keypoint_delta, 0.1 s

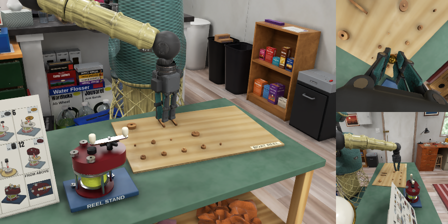R 0 490 1036, 0 100 0, 63 0 -77, 19. Camera 631, 1 42 91, 100 -2 0

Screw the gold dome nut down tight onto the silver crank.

R474472462503500489496500511
